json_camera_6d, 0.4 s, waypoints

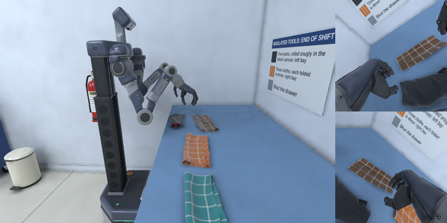R 133 -55 1129, 3 92 39, 100 -6 6, 34, tips 15 23 124, 21 72 125, 4 72 125, -12 71 122, -27 73 109. L 95 -124 1345, 4 97 23, -100 5 -4, 33, tips 15 -23 124, 21 -70 125, 4 -72 125, -13 -71 122, -27 -74 109. Base. Camera 1282, -4 -95 -30
{"right": {"position": [0.133, -0.055, 1.129], "rotation": [-0.074, -0.383, 0.921, 0.997, -0.060, 0.056], "gripper": 0.034, "thumb": [0.015, 0.023, 0.124], "index": [0.021, 0.072, 0.125], "middle": [0.004, 0.072, 0.125], "ring": [-0.012, 0.071, 0.122], "little": [-0.027, 0.073, 0.109]}, "left": {"position": [0.095, -0.124, 1.345], "rotation": [0.055, 0.232, -0.971, -0.998, 0.050, -0.044], "gripper": 0.033, "thumb": [0.015, -0.023, 0.124], "index": [0.021, -0.070, 0.125], "middle": [0.004, -0.072, 0.125], "ring": [-0.013, -0.071, 0.122], "little": [-0.027, -0.074, 0.109]}, "base": [0.000, 0.000, 0.000]}

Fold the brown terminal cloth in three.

{"right": {"position": [0.159, -0.019, 1.134], "rotation": [-0.051, -0.412, 0.910, 0.998, -0.052, 0.033], "gripper": 0.027, "thumb": [0.015, 0.027, 0.124], "index": [0.021, 0.068, 0.125], "middle": [0.004, 0.068, 0.125], "ring": [-0.012, 0.066, 0.122], "little": [-0.027, 0.068, 0.109]}, "left": {"position": [0.097, -0.089, 1.352], "rotation": [-0.004, 0.234, -0.972, -0.999, 0.037, 0.013], "gripper": 0.027, "thumb": [0.015, -0.026, 0.124], "index": [0.021, -0.068, 0.125], "middle": [0.004, -0.069, 0.125], "ring": [-0.013, -0.066, 0.122], "little": [-0.027, -0.069, 0.109]}, "base": [0.000, 0.000, 0.000]}
